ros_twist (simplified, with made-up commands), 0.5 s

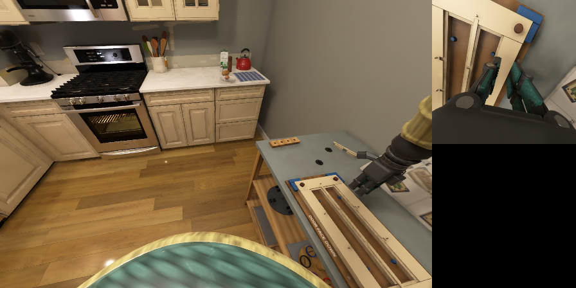R 599 -424 100, -1 0 -100, 55 -84 0, 23. Base. Camera 128 25 618, 69 23 -68, 32 -95 0

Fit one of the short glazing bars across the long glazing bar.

twist: {linear: {x: 0.268, y: -0.043, z: 0.001}, angular: {x: 0.00, y: 0.00, z: 0.25}}
gripper: {position: 0.023}
cmd_vel: {linear: {x: 0.000, y: 0.000}, angular: {z: 0.000}}
